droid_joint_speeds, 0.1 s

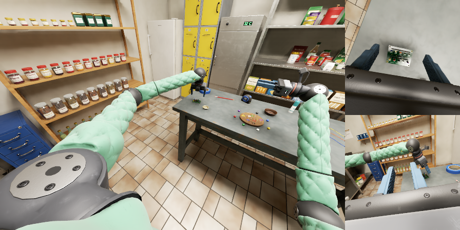R joints 51 6 -15 84 102 -76 132, 888 39 1093, -6 100 4, 100 6 1, 33. L joints 75 46 -68 78 -118 83 44, 995 424 870, 34 10 -93, 26 -96 -1, 95. Torso joints 549. Camera 135 56 1322, 64 48 -60, 60 -80 0

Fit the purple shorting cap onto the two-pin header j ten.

[0.00, 0.00, 0.00, -0.01, 0.00, 0.00, 0.00, 0.70, 0.13, 0.02, 0.06, 0.06, 0.06, 0.19, 0.00, 0.14, -0.001]
